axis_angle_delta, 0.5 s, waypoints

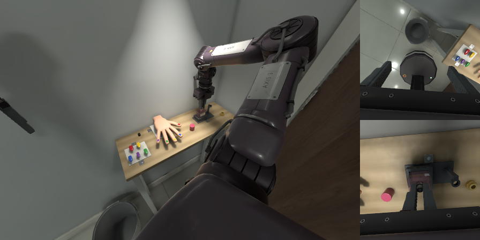R 315 -634 896, 0 0 -100, -42 -91 0, 11. L 512 19 1107, 0 0 -100, 0 -100 0, 110. Base. Head -57 41. Camera 100 -74 1311, 41 -62 -67, -83 -55 0

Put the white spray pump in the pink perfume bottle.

right position: 0.0 0.1 0.0; gripper: 2.8
left position: 0.0 0.0 0.0; rotation: -0.69 -0.72 0.08 0.1
base: 0.0 0.0 0.0
head: 0.1 -0.1
